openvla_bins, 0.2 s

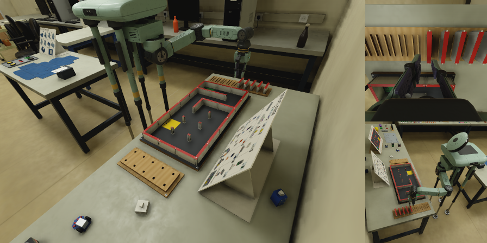R 374 -308 1152, 7 77 64, 82 32 -48, 25. Base. Camera 1382, -7 -77 -64

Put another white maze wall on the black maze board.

140 129 141 128 128 128 53 128 128 128
